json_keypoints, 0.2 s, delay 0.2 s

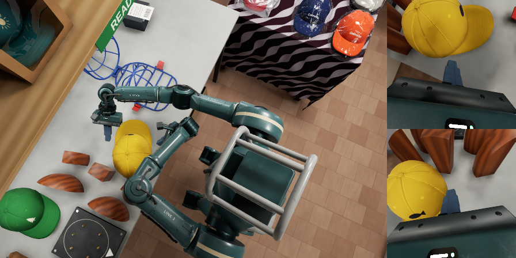R 602 12 77, -15 75 -64, 97 25 7, 0. L 388 -55 62, 53 37 -76, 11 -92 -38, 0. Base. Camera 188 68 1108, 8 -22 -97, -93 -37 1
{"right": {"points": [619.7, -79.0, 154.1, 592.3, 9.1, 76.6, 611.7, 14.0, 78.0]}, "left": {"points": [324.6, -99.9, 153.3, 388.8, -64.1, 57.9, 386.7, -45.7, 65.5]}, "base": [0.0, 0.0, 0.000]}

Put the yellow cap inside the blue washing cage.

{"right": {"points": [604.6, -67.7, 134.4, 577.3, 20.3, 56.9, 596.6, 25.2, 58.2]}, "left": {"points": [352.3, -81.9, 133.2, 416.1, -45.8, 37.6, 413.8, -27.1, 45.4]}}
